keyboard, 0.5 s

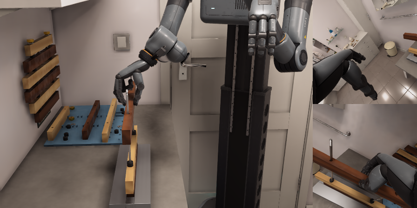R -94 349 1030, -2 98 -21, -100 -3 -1, 16, tips 16 26 123, 25 58 124, 6 59 125, -14 43 57. L 263 163 918, 0 100 0, 23 0 97, 96, tips 17 13 122, 29 -106 123, 6 -107 125, -18 -107 121. Camera 627, -1 33 94, 100 2 0

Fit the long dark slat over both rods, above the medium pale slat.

R> f90 s1 x15
